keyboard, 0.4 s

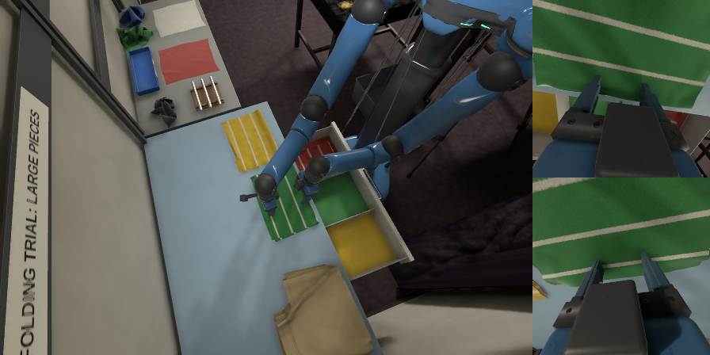R -31 1011 324, 0 100 0, 34 0 -94, 70. L 109 1008 374, -19 98 -7, -34 0 94, 70. Base. Camera 1826, -4 91 41, 100 4 0

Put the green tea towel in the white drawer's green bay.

R> f3 L> f1
